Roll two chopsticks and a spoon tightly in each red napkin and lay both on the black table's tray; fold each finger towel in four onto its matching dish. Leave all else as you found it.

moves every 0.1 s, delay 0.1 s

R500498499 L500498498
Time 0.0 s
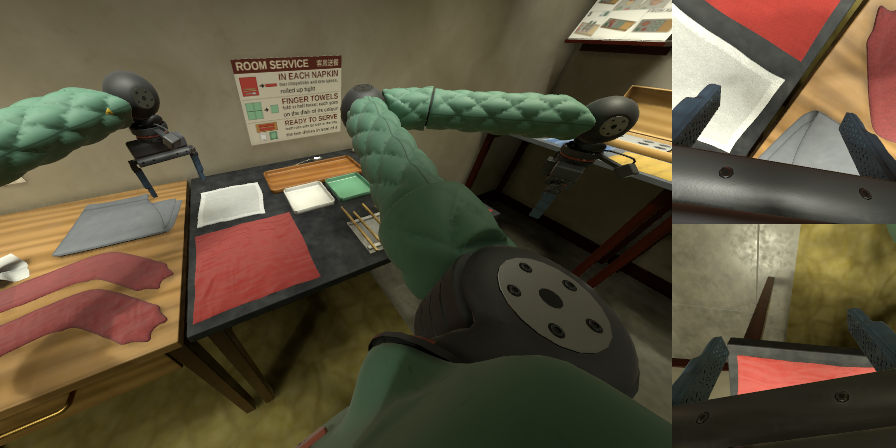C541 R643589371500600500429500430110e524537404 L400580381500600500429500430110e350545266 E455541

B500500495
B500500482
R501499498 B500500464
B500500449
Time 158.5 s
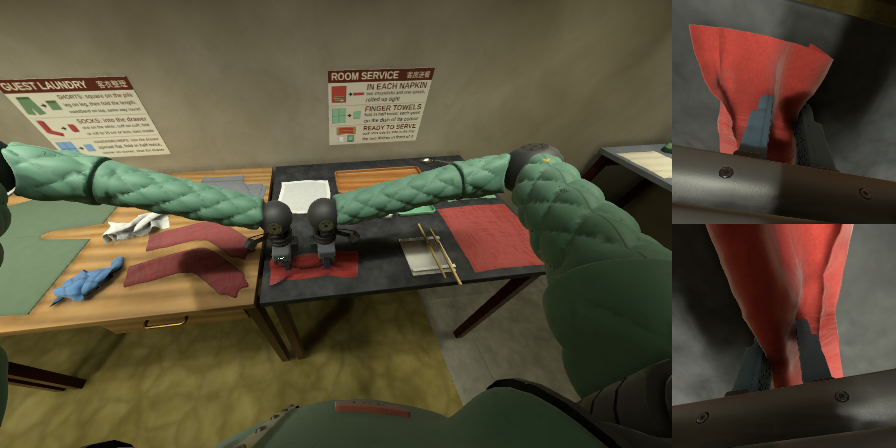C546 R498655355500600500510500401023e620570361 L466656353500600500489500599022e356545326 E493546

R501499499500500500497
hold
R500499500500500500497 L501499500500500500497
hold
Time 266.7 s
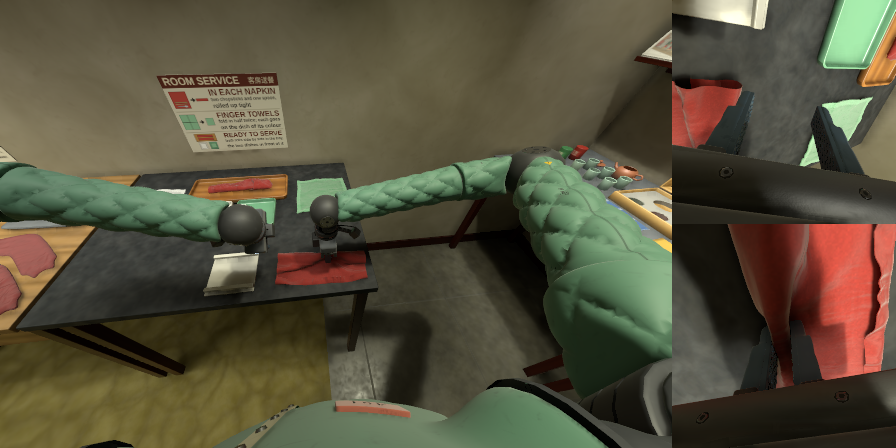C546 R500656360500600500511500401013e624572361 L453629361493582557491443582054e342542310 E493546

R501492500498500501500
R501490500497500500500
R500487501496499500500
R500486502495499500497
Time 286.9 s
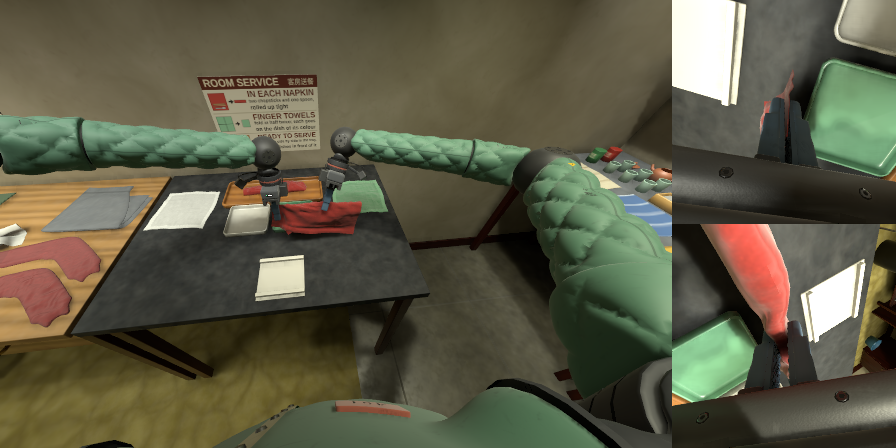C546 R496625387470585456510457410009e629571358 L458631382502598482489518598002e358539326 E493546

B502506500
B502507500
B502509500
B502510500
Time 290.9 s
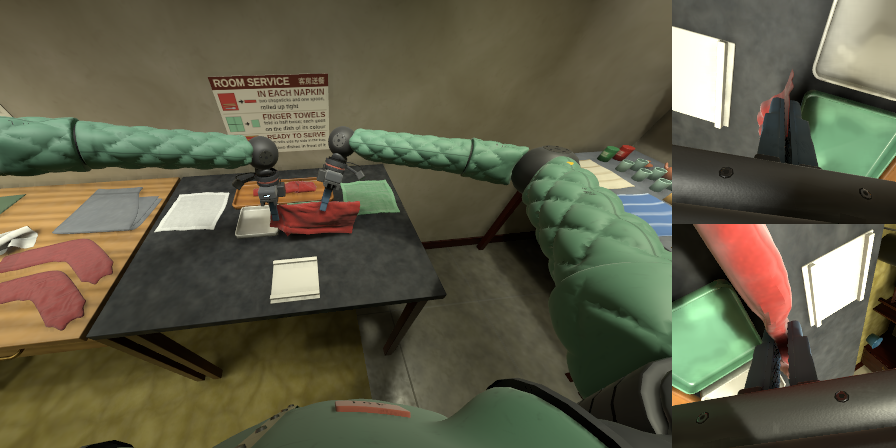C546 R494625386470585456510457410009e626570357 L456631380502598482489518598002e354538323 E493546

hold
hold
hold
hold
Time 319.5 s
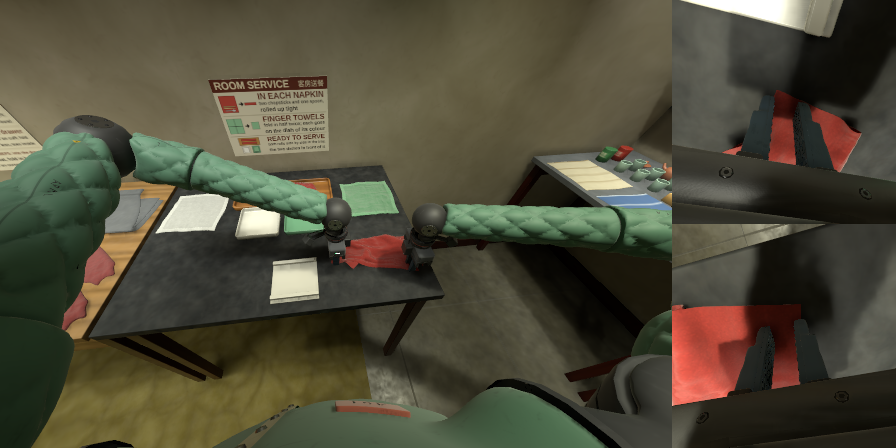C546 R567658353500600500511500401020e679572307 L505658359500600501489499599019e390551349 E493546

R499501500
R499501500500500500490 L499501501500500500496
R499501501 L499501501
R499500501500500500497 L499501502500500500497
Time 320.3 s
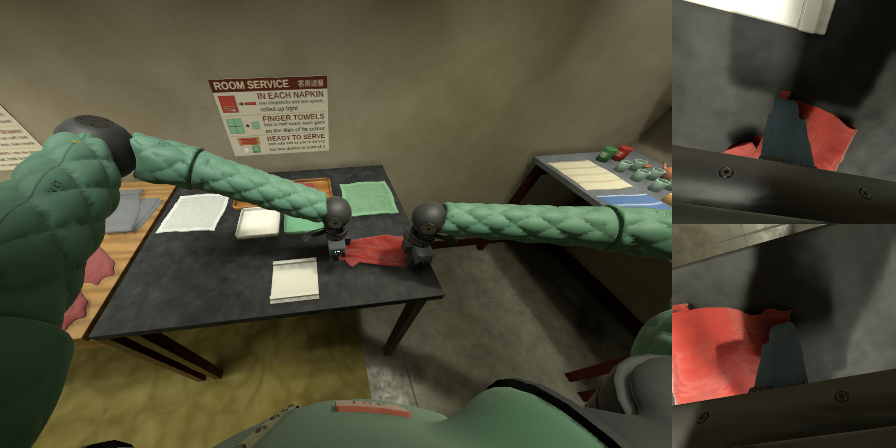C546 R567658354500600500511500401000e679572307 L505658360500600500489500599000e390551349 E493546

R499501502 L499501502
L499501502
R499500501
hold
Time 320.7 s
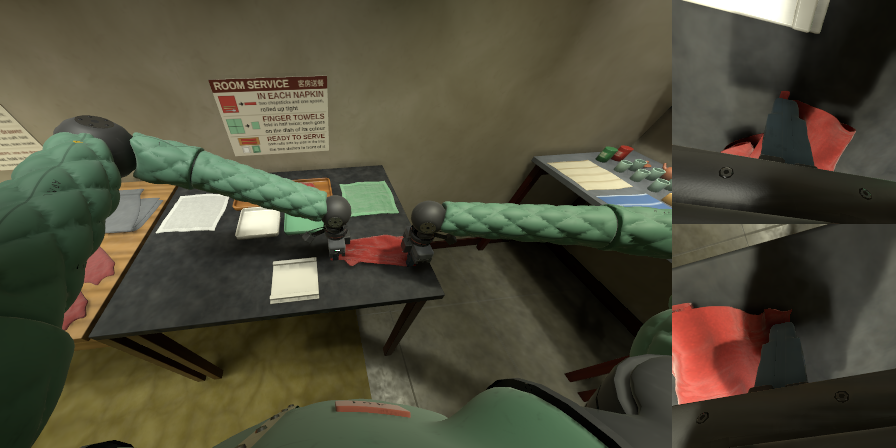C546 R567658355500600500511500401000e679573307 L505658361500600500489500599000e390551349 E493546

hold
R499501499
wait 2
R499499499 L499499500
R499497499 L499497500
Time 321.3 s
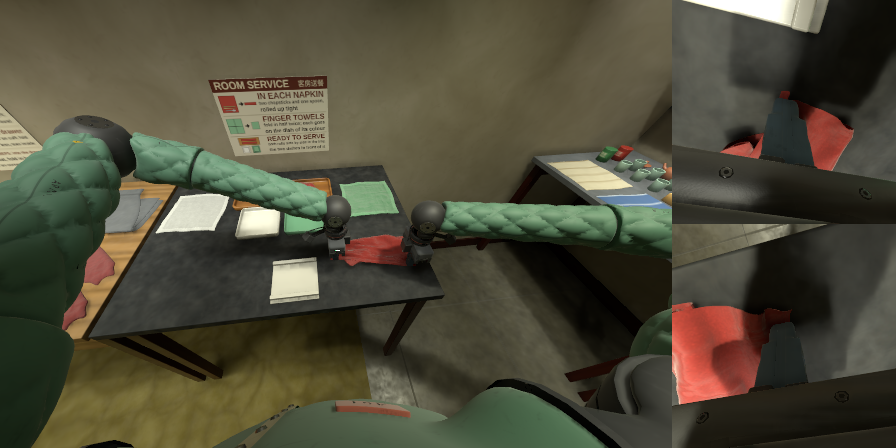C546 R566658355500600500511500401000e679573308 L505658361500600500489500599000e390551349 E493546

R499495500501500500500 L500494500
R499492500501499500513 L500491500500500499513
R497491500 L501491501
R496492501500500500523 L502493502500500500525
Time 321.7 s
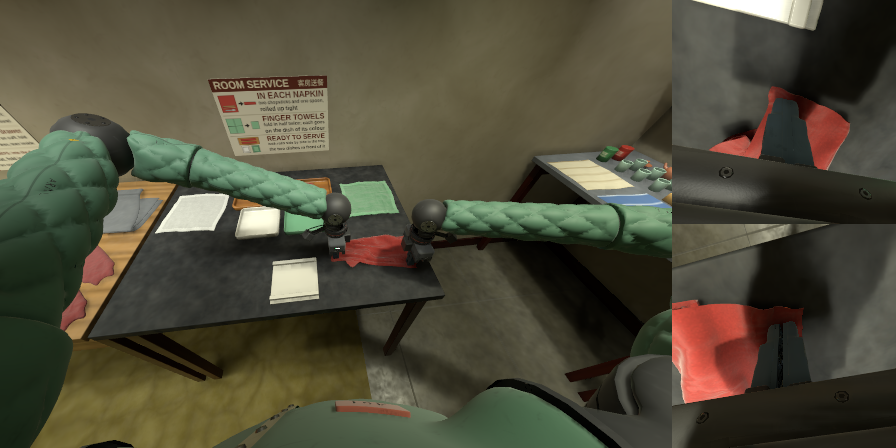C546 R566656355500600500511500401012e679572307 L505656361500600500489500599000e390550348 E493546

R495494503 L503495503
R495496503500500500505 L503496504500500500509
R496498502 L502497503
R497498501
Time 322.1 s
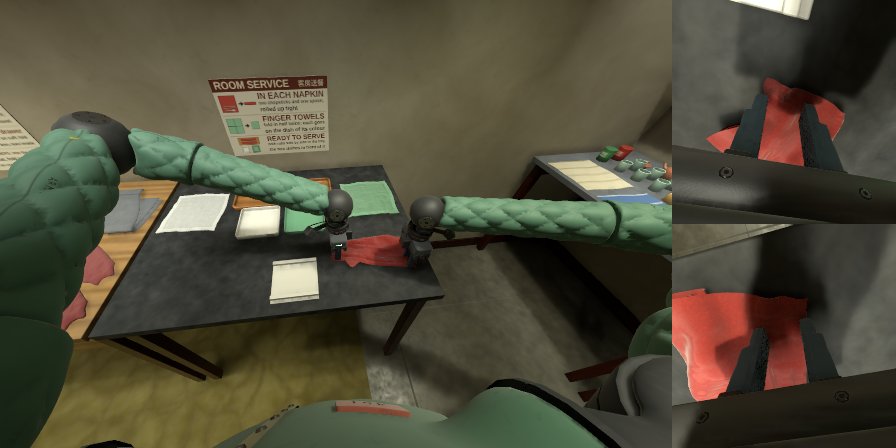C546 R565654356500600500511500401030e678572308 L506654363500600500489500599031e391549349 E493546

hold
L499499499
hold
hold
R499502499 L499502499
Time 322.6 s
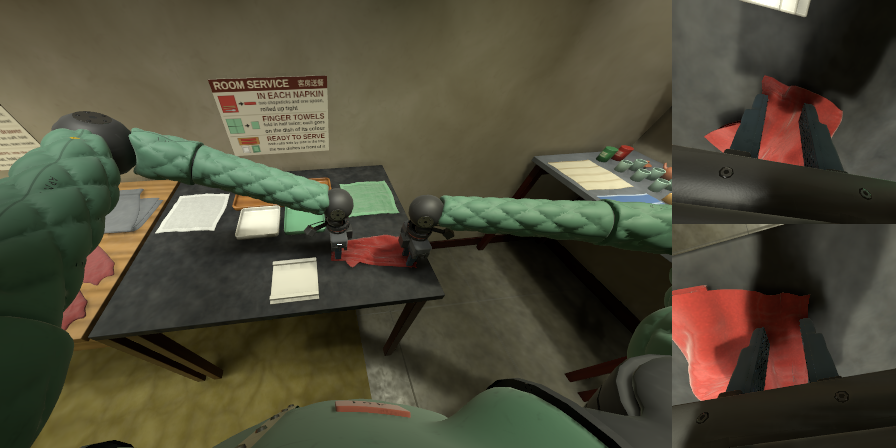C546 R564654357500600500511500401030e678572309 L506654364500600500489500599031e391549349 E493546

R499505499 L498504499
R499506499 L497506499
R500505499 L497506500
hold
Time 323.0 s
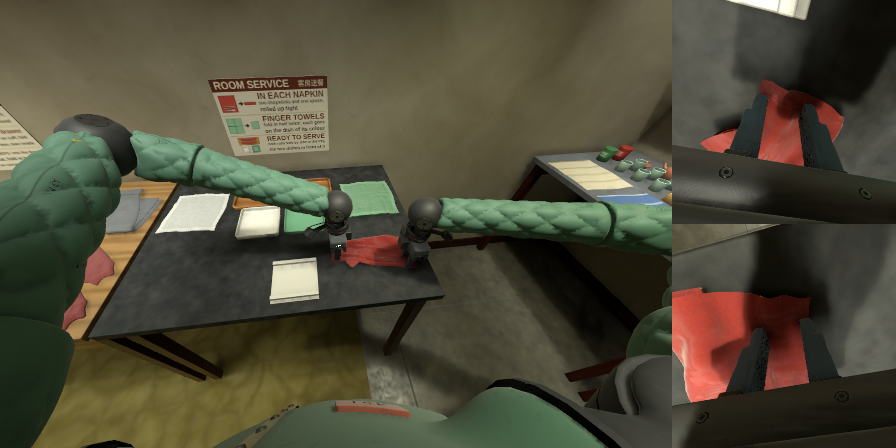C546 R564656357500600500511500401030e677573309 L506656364500600500489500599031e391550349 E493546

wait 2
R499499499
hold
R499500499 L499500499
R499500499 L499501499
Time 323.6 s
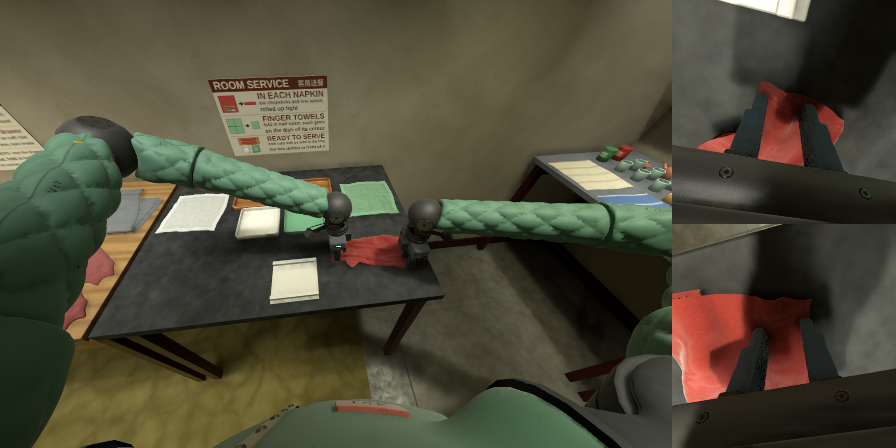C546 R564657357500600500511500401030e677573309 L505657364500600500489500599031e391551349 E493546

R499501499 L499501499
R499501499 L500501499
R499502498 L500501499
L499501499
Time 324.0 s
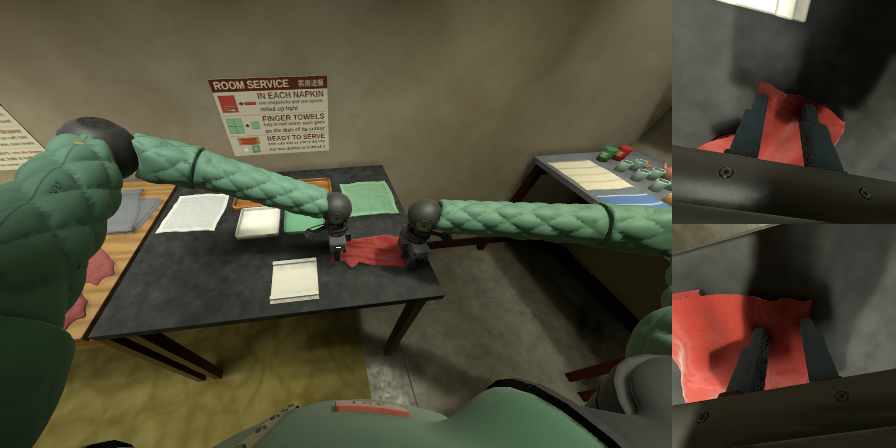C546 R564658357500600500511500401030e677574309 L505658364500600500489500599030e391552349 E493546

hold
R499501499500501500494 L499501499500500500493
hold
R499501499500500500490
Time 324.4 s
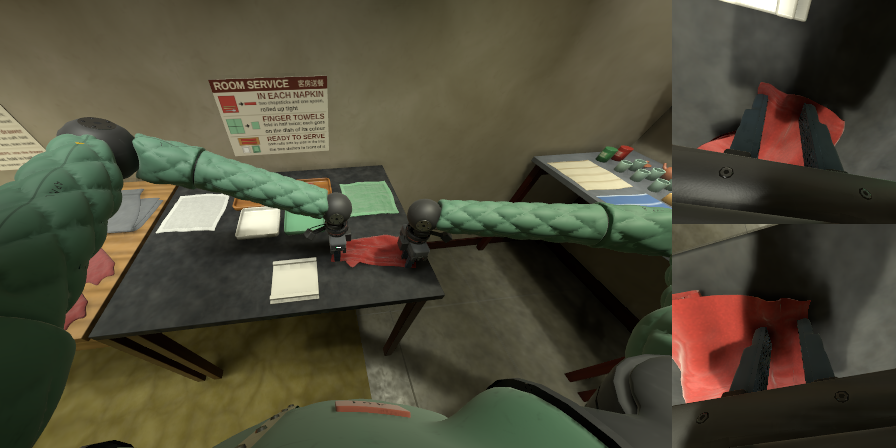C546 R564658357500600500511500401024e677574310 L505658364500600500489500599031e391552349 E493546

L499501499500500500504
R500501500500500500510
L499501499
R499500499
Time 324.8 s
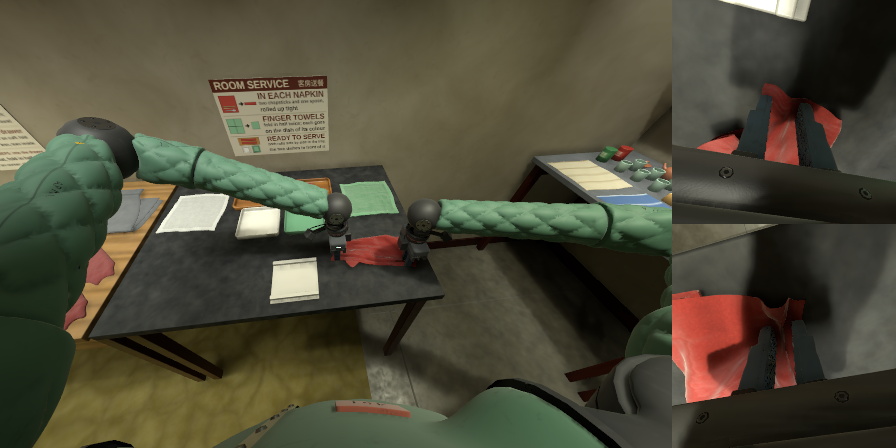C546 R564658357500600500511500401025e677574310 L506658364500600501489500599024e391552349 E493546

hold
R499501498 L499501499500500500503
hold
L499501499500500500497
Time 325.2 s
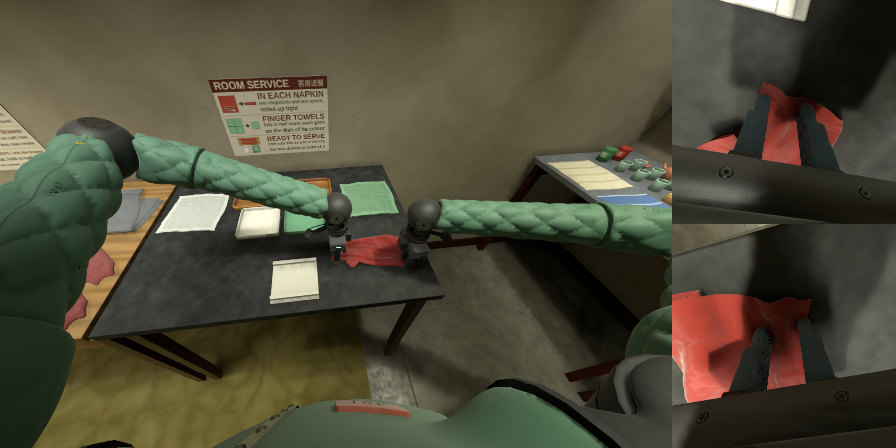C546 R564658357500600500511500401026e677574310 L505658364500600501489500599026e391552349 E493546

hold
hold
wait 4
L499500499500500500503
hold
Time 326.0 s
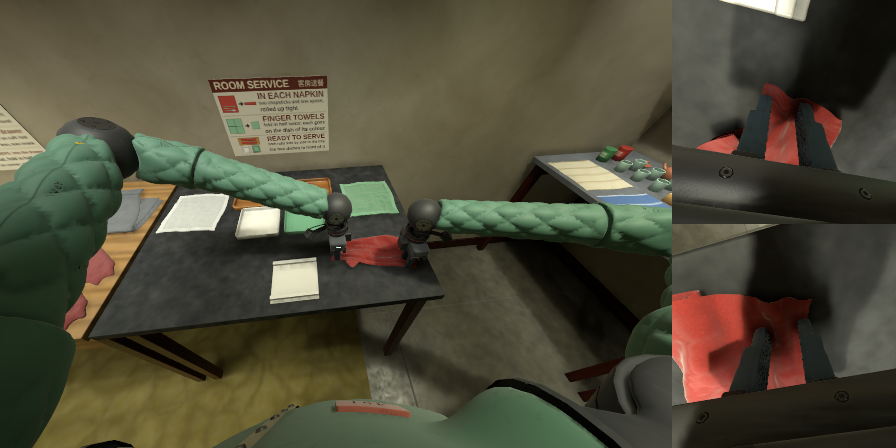C546 R564658357500600500511500401026e677574310 L506658364500600501489499599024e391552349 E493546

L499501499
L499501499500500500497
hold
hold
L499501499500500500496
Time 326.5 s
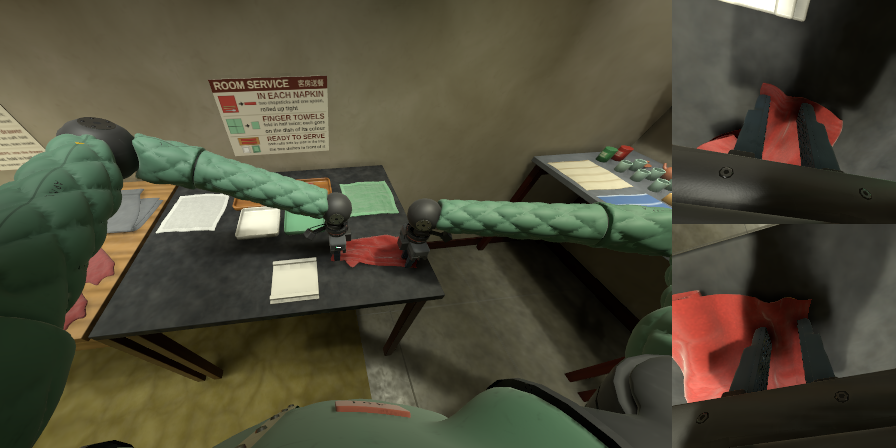C546 R564658357500600500511500401026e677574310 L505658364500600501489499599024e391552349 E493546

hold
L499501498500500500503
hold
hold
L499501499
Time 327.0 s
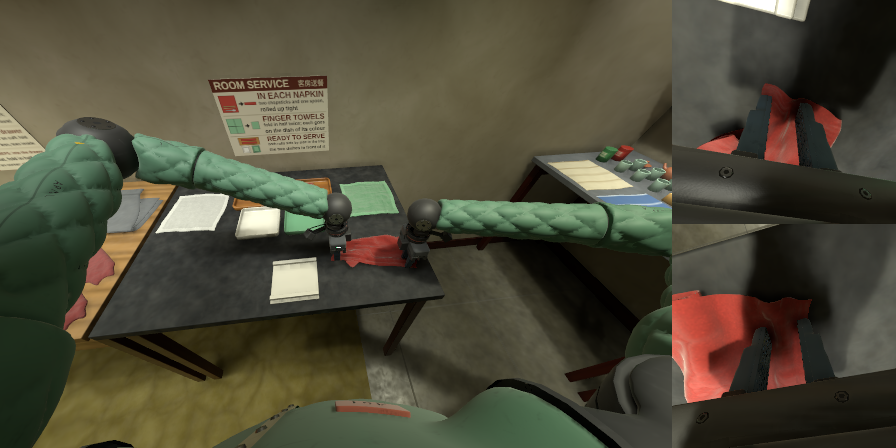C546 R564658357500600500511500401026e677574310 L505658364500600501489499599026e391552349 E493546

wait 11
L499500499
hold
L499501499
hold
hold
hold
hold
hold
hold
hold
R499501499500500500493 L499501499500500501494
hold
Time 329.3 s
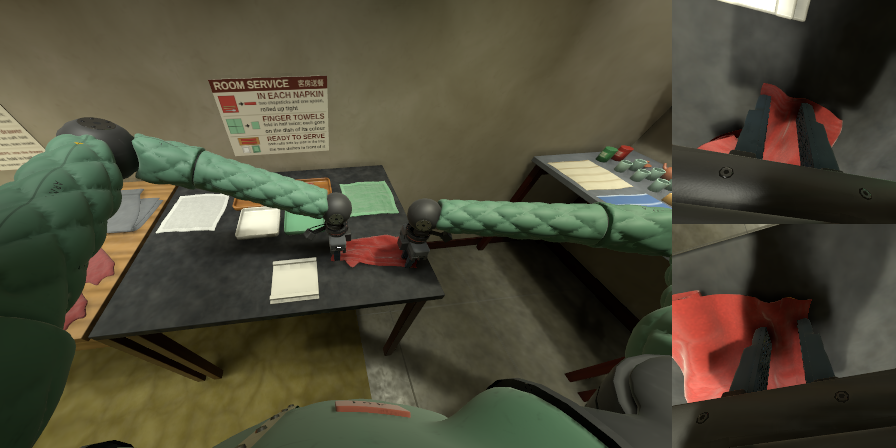C546 R564658357500600500511500401026e677574310 L505658364500600501489499599026e391552349 E493546

hold
L499501500
R499501499501500500497 L499501499500500500497
L499501499
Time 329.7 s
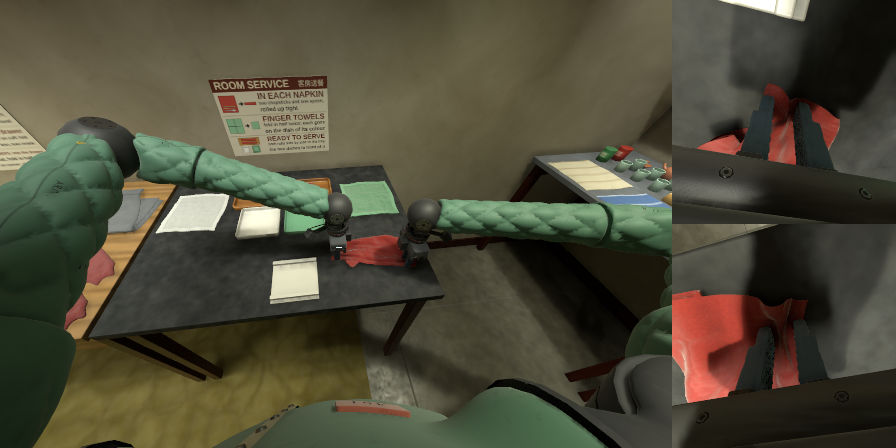C546 R564658357500600500511500401019e677574310 L505658364500600501489499599020e391552349 E493546

R500500499500500500495 L499501499500500500494
R499501500 L499501500
R499501500500500500497 L499501500499499500497
hold
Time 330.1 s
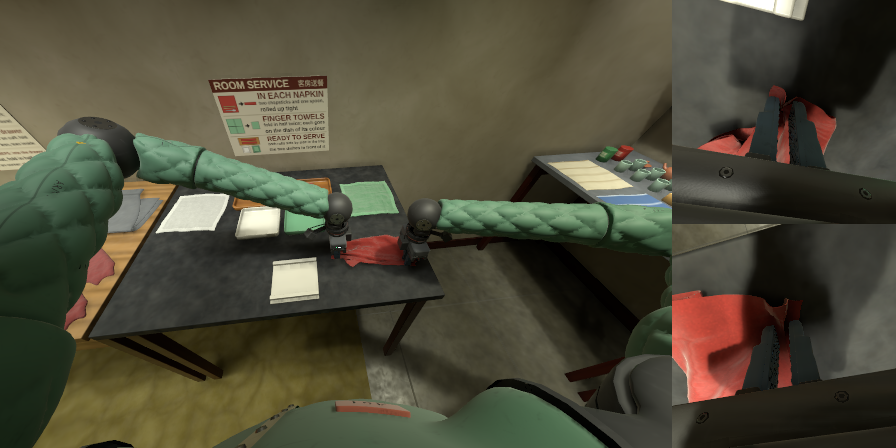C546 R564658358500600500510500401012e677574310 L506658364500600501489499599011e391552349 E493546

R500501499500500500497 L499501500500500500497
R499501500
hold
L498502500
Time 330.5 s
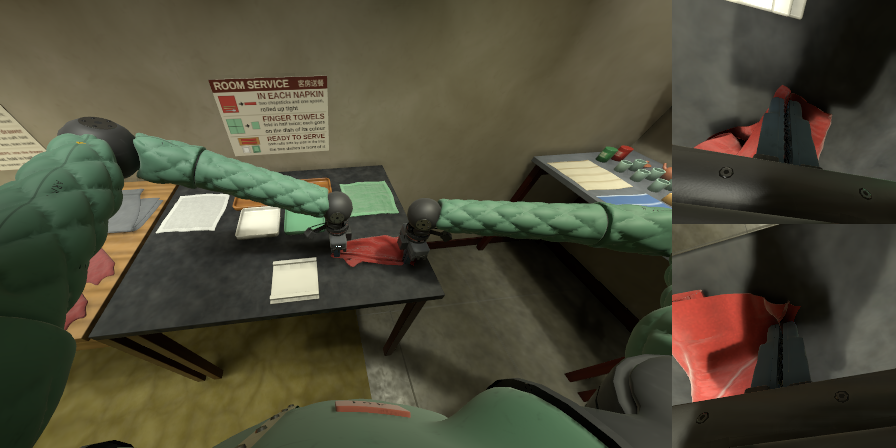C546 R564658358500600500510500401002e677574310 L506658365500600501489499599003e391552349 E493546

L498501500
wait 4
L499500499
hold
L499501499
hold
hold
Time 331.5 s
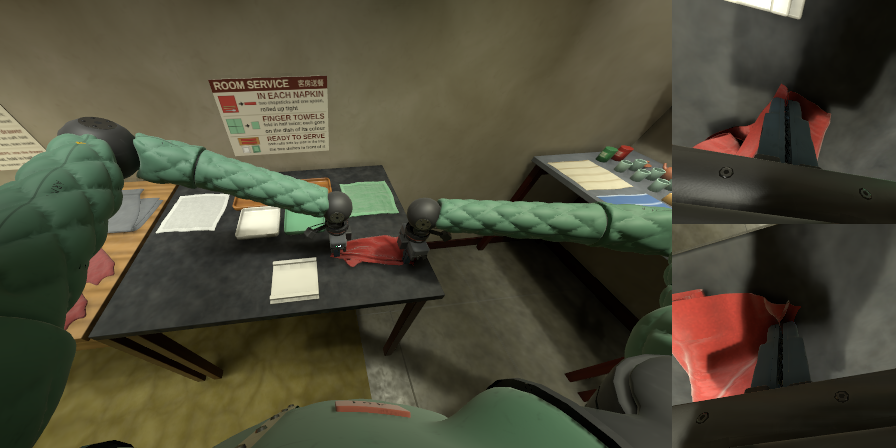C546 R564658358500600500510500401002e677574310 L506658365500600500489500599002e391552349 E493546

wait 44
R500498500 L499499499
R500495501 L499497499
R499490501501499499500 L499493500
R498485501 L498489500
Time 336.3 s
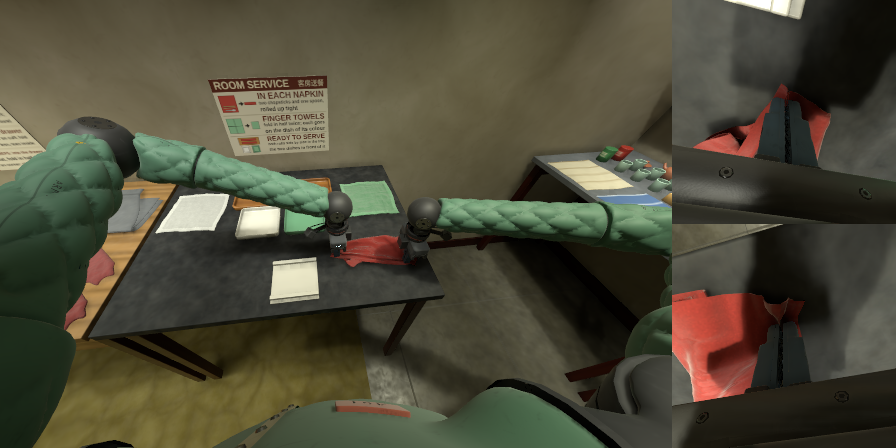C546 R564657358500600500510500401002e677574310 L505657365500600500489500599002e391552349 E493546

R498482503 L498487500
R499481506 L499488501
R499481509 L500490502
R498482511 L499492503
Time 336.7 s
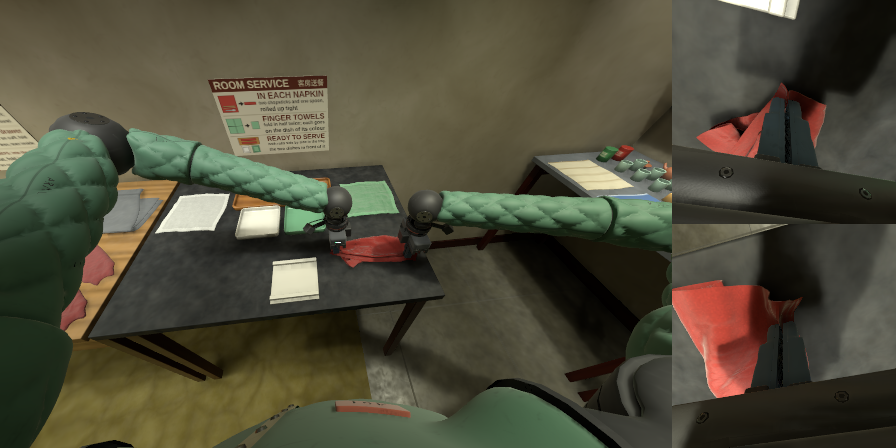C546 R564651360500600500511500401002e677572310 L505653365500600500489500599002e390549348 E493546

R498483511 L499493503
R498483512 L499493504
R498484513 L499493504
R497486514 L499493505
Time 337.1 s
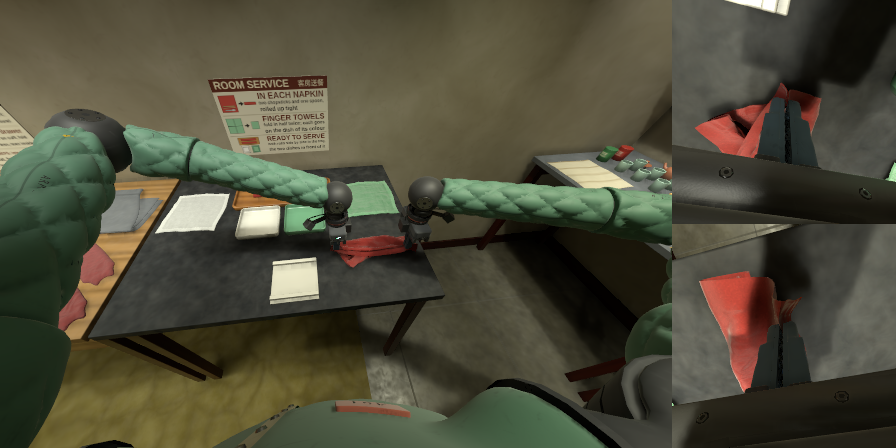C546 R564644365500600500511500401002e676570312 L505651367500600500489500599002e390548348 E493546

R497488515 L499494505
R498489516 L499495506
R498492518e492497512 L499496506
R497494518 L499496506
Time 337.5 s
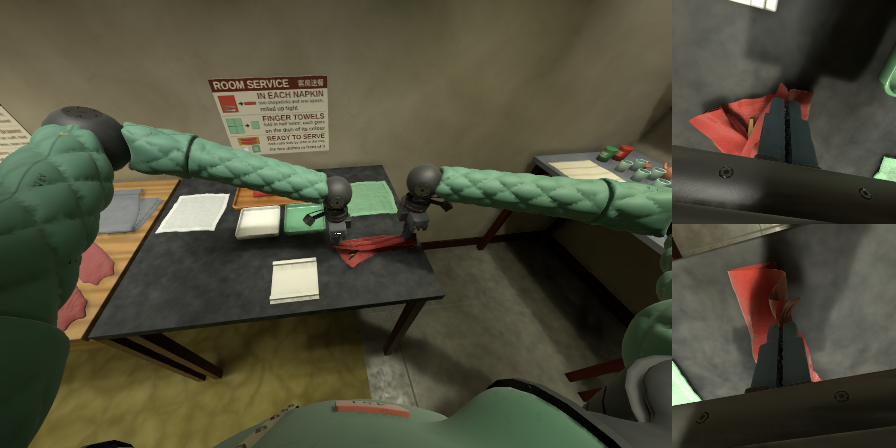C546 R563639371500600500511500401002e674569315 L505649370500600500489500599002e390547348 E493546

R497495519 L498497507
R498496518 L498498507e504501502
R498497518 L498498507
R497498518 L499498506
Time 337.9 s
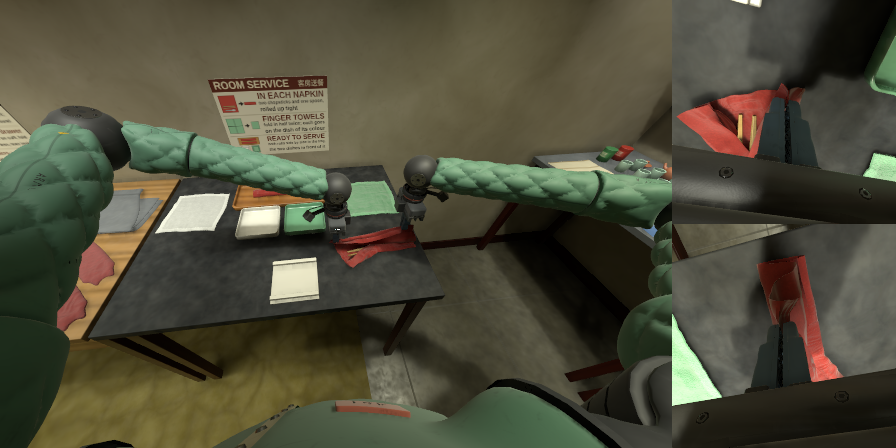C546 R562638379501600500511500401002e672568319 L505648373500600500489500599002e390547348 E493546

R497501519 L499500506
R497501519 L499499507
R497503518 L499500507
R497505518 L499501507
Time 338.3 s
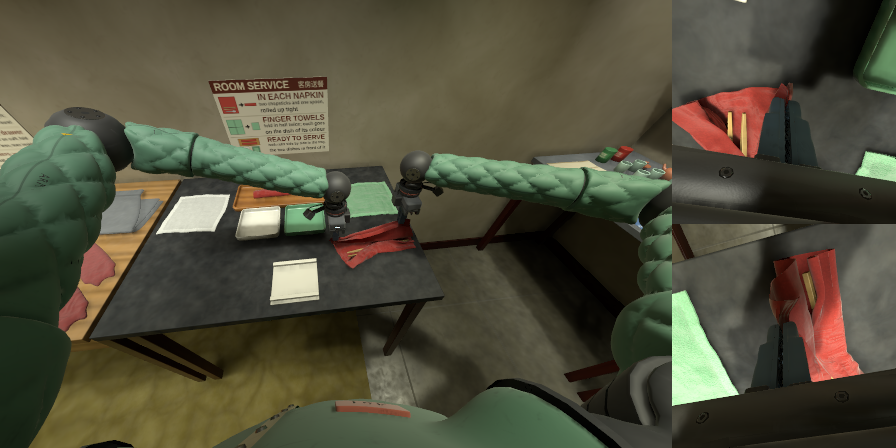C546 R562640387500600500511500401002e669569322 L505649376500600500489500599002e390547348 E493546

R497507516 L498502506
R497508516 L498502506
R497508516 L499503506
R497508516 L499503506
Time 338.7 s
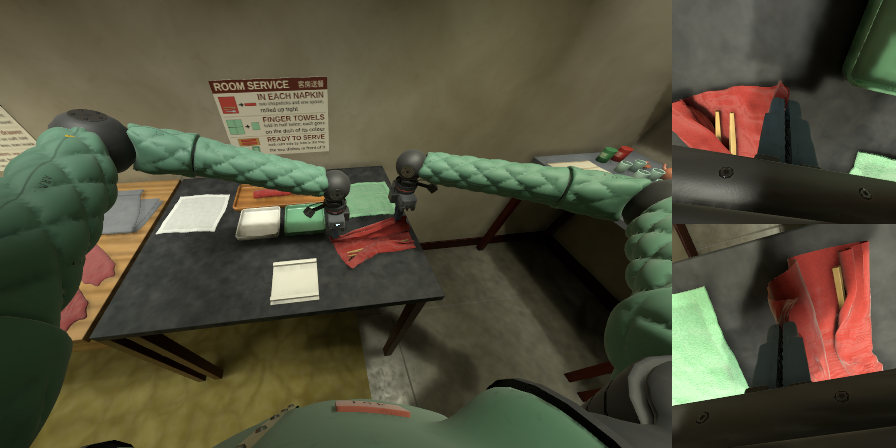C546 R561643395500600500511500401002e665571326 L504650379500600500489500599002e391548348 E493546

R498508514 L499502506
R497507511 L499501505
R498504509 L499501503
R498502506 L499500501
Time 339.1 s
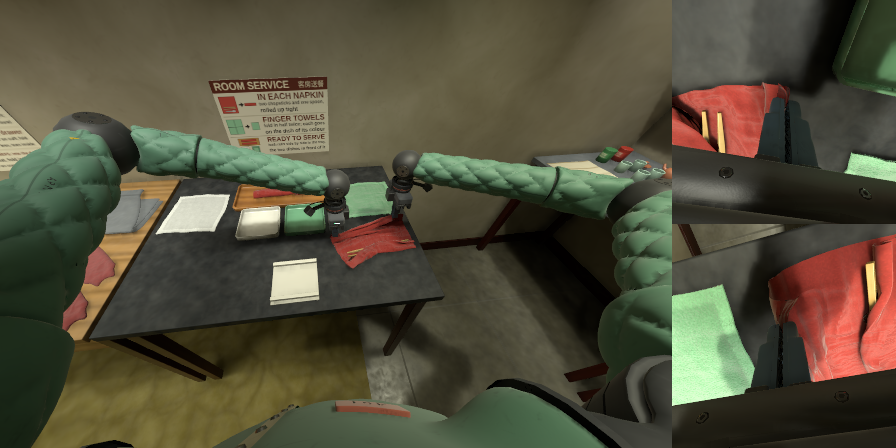C546 R560647401501600500511500401002e662573329 L504652382500600500489500599002e391550348 E493546

L499499500
hold
L499499499
hold
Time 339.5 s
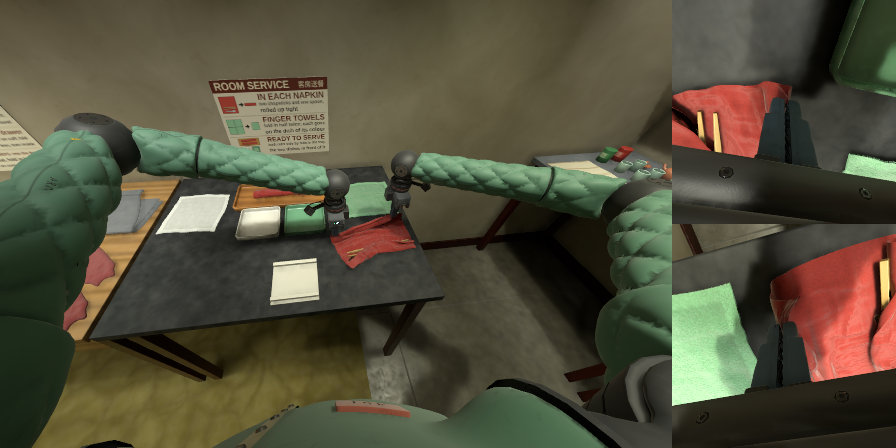C546 R560648403500600500511500401002e661573330 L504652382500600500489500599002e392550349 E493546

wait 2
R499499501 L499499500
R498500503 L499500501
R497501505 L499501501
R496502507 L498501502500500499500
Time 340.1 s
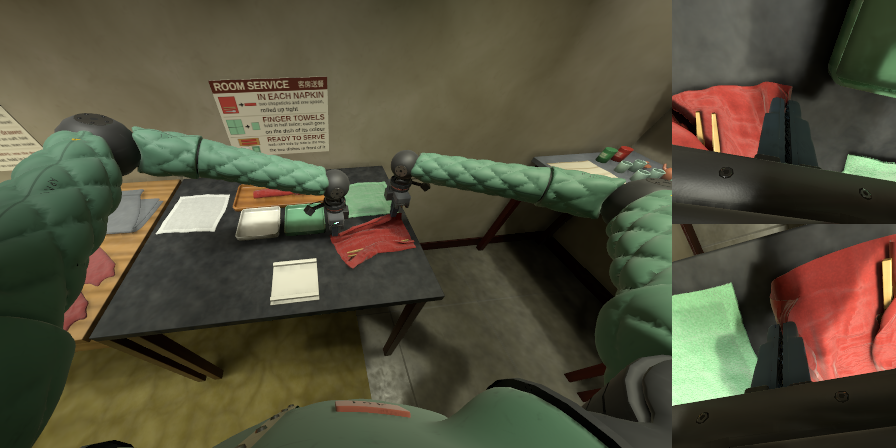C546 R559648404500600500511500401002e661574330 L504652383500600500489500599002e392550349 E493546

R496503509 L498502503
R496504510 L498502504
R496504510 L498503504500500500500
R497505510500500501500 L498503504
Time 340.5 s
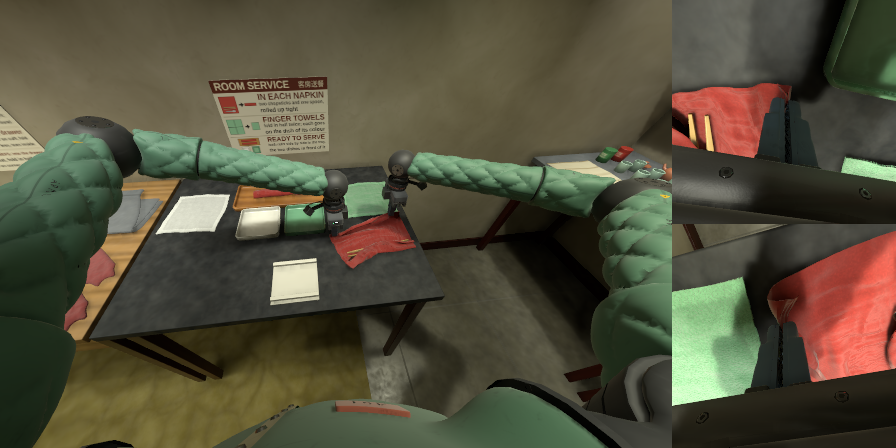C546 R558650407500600500511500401002e658575332 L504654384501600500489500599002e391551348 E493546

R496506509 L498504503
R496507507 L498504503
R496506506 L498504502
R496506505 L498503501
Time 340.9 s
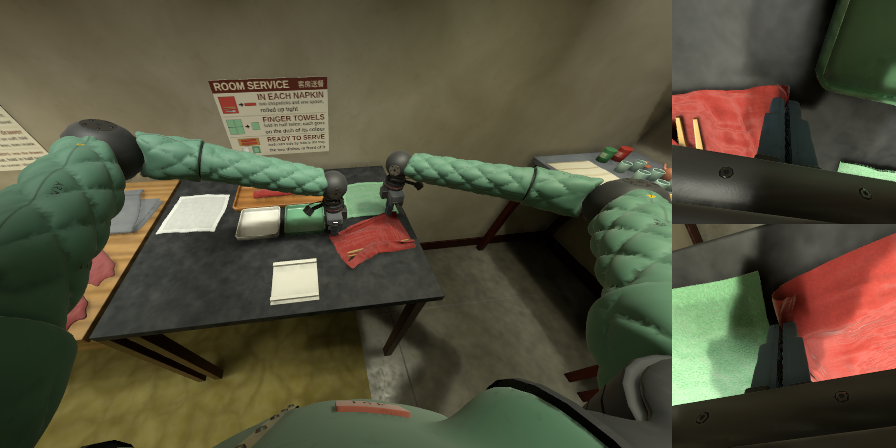C546 R557653412499600500511500401002e656577334 L503656386500600500489500599002e392553348 E493546

R497504504 L498502500
R498503502 L498501500
L499501500
hold
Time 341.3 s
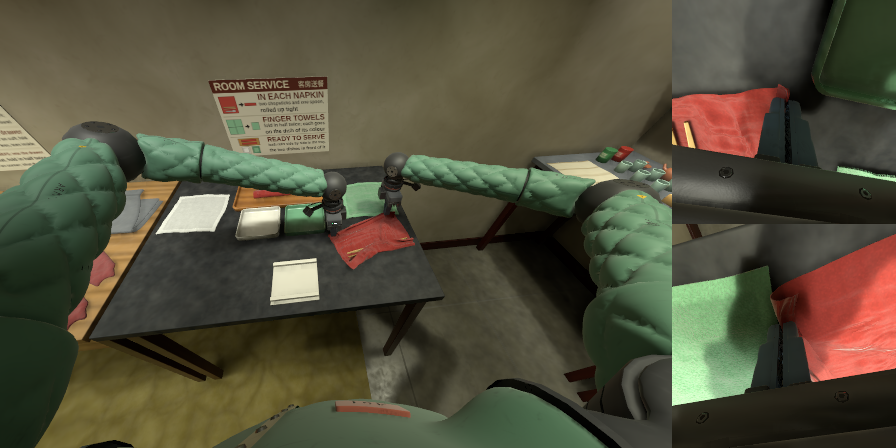C546 R556656414499600500511500401002e654578336 L503657387500600500489500599002e392554348 E493546

R499498499
hold
R499498499500500499516 L499499498500500500516
hold
R499498499500500500500
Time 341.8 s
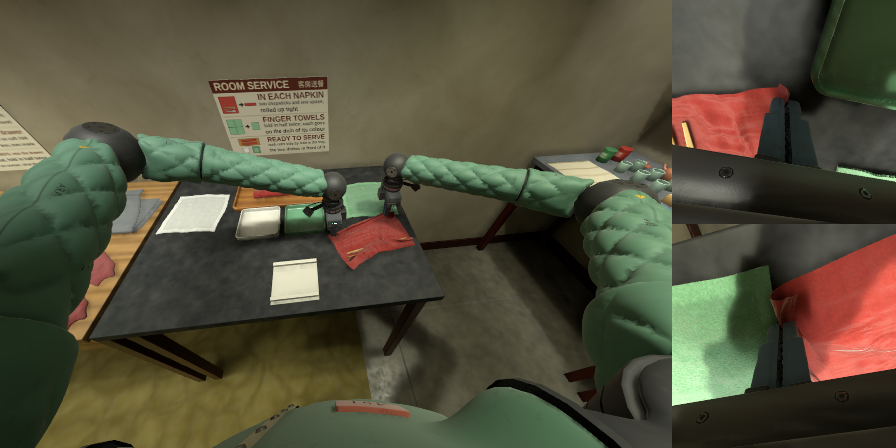C546 R556656414500600500511500401002e654578336 L503657387500600500489500599002e392554348 E493546

hold
hold
hold
hold
R499494500e496506504 L499494500
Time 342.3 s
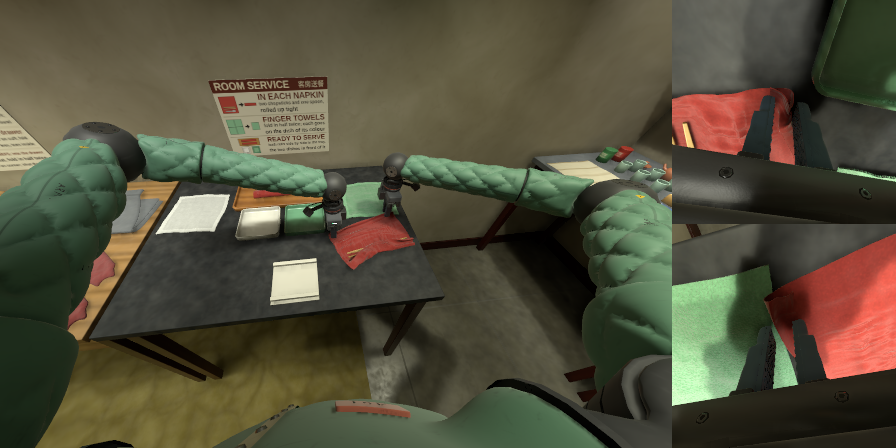C546 R556656414500600500511500401018e654578336 L503657387500600500489500599018e392554348 E493546

R499488500500500500503 L499489500
R499481500 L500481499
R500474498500500500506 L501474497500500500505
R504476488 L504475490
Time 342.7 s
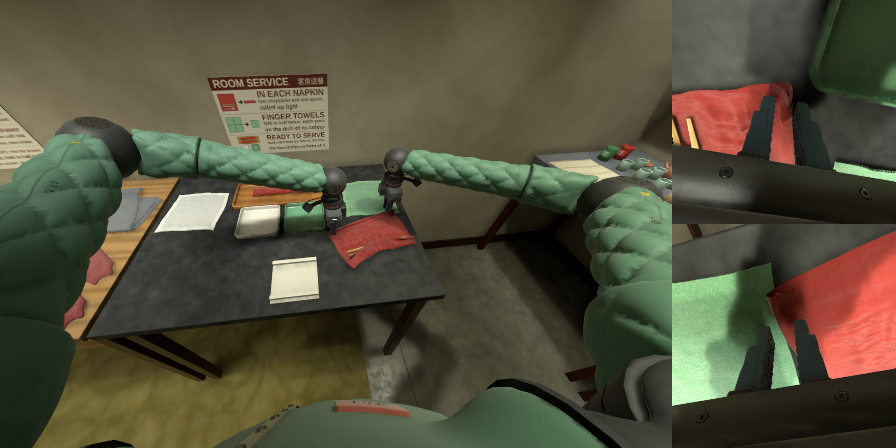C546 R556650414500600500511500401021e654576336 L503652387500600500489500599018e391551348 E493546

R507478478500501499503 L507479482500500500509
R509482472 L510483477e508492503
R509484470500500500503 L511484475500500500503
R510487468 L511486475
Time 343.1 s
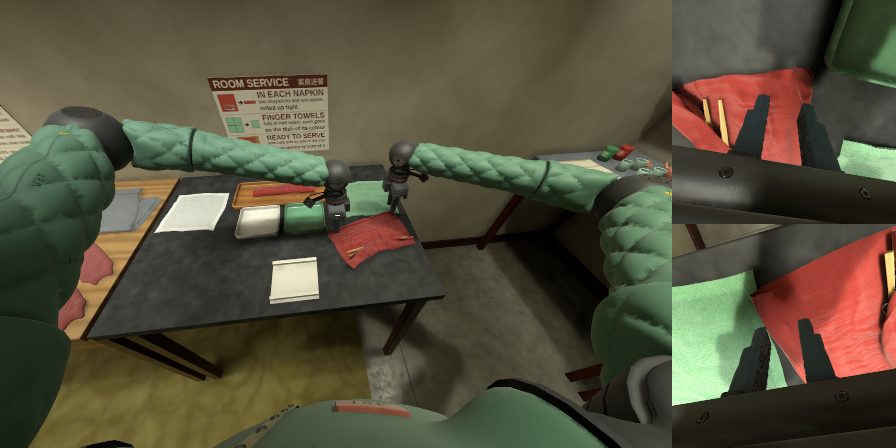C546 R558642407500600500510500401027e659573332 L505643381500600500489500599027e391546348 E493546

R509489467e515494485 L511489474
R507492467 L511492473
R507495467 L511495473
R506499465 L512498472
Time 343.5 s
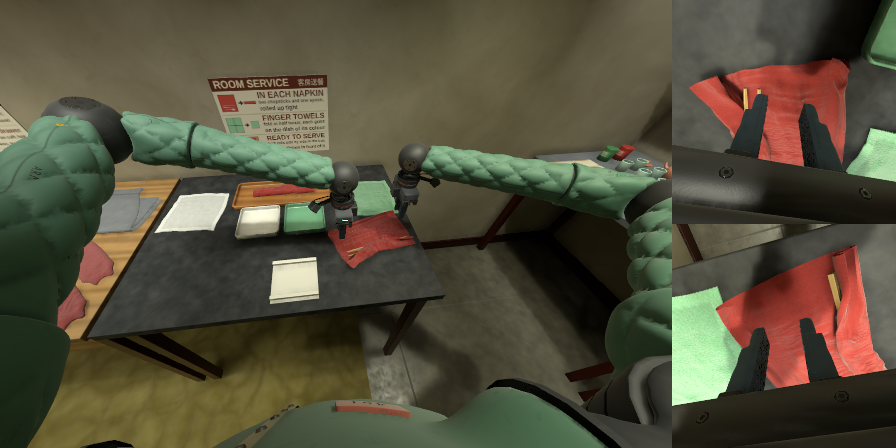C546 R562638394500600500511500401030e667570324 L510639371500600500489500599030e392543349 E493546

R506501465 L513499471e512503505
R506502464 L513500471e513502505
R506501465e511499485 L513500472
R506501468 L511500474
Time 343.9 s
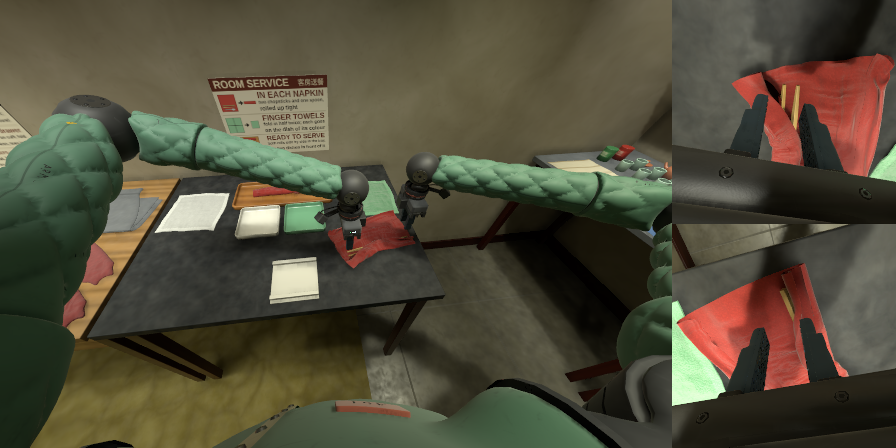C546 R565638380500600500511500401030e673569317 L516639360500600500489500599030e396542350 E493546

R504499473 L509499478
R502502479 L506501483
R501500486 L505499488
R501499492 L502499493
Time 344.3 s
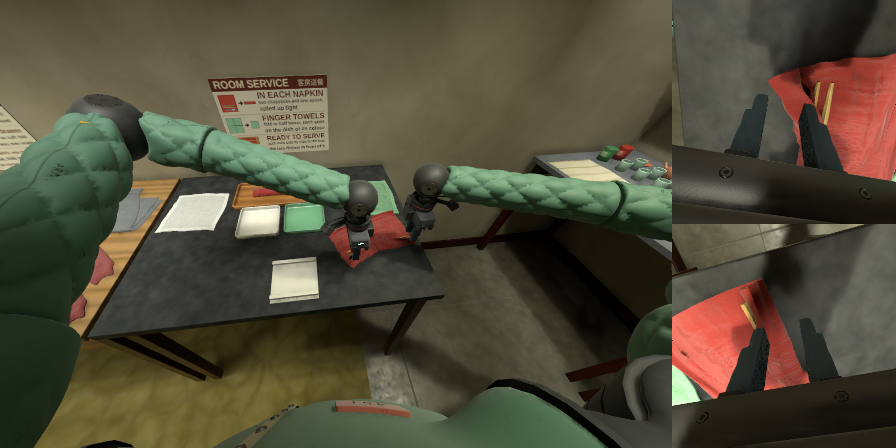C546 R567639370500600500511500401030e677569311 L519639352500600500489500599030e400543352 E493546

hold
hold
hold
R497498504500499500500 L499498503500499500500
R495498509500498500500 L498498509500498500500
